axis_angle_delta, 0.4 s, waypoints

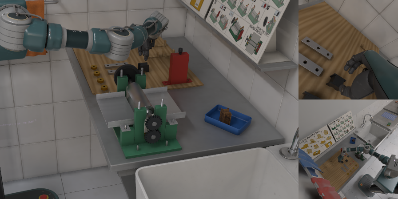R 625 138 938, 0 0 -100, 4 100 0, 35, tips 15 22 125, 24 72 125, 6 72 126, -10 41 66, -21 39 59. Base. Camera -19 -1477 1739, 33 79 -51, 93 -36 6

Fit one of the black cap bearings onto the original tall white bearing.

position: 0.0 -0.2 -4.6; rotation: 0.21 -0.27 0.94 0.4; gripper: 3.5; thumb: 0.0 0.0 0.0; index: 0.0 0.0 0.0; middle: 0.0 0.0 0.0; ring: 0.0 0.0 0.0; little: 0.0 -0.1 0.0
base: 0.0 0.0 0.0
